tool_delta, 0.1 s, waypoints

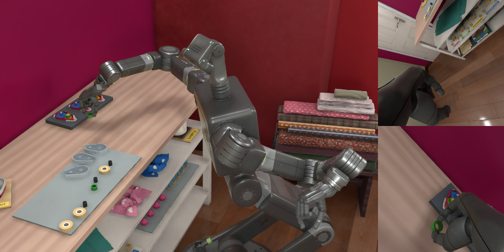R -440 1046 1886, 0 100 0, -98 0 17, 9, tips 15 29 124, 16 62 125, 7 44 66, -10 41 59, -21 40 54. L 342 1019 1140, -4 91 -41, 100 0 -10, 12, tips 15 -27 124, 16 -65 126, 7 -44 74, -10 -40 66, -21 -39 59. Base. Camera 1941, -1 51 86, 100 1 0

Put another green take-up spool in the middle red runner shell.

R454530500500500497491t501506499i501494498m500500501r500500500l500500500 L499500501500500500499t500500500i500500500m500500499r500500500l501500499 B500500500
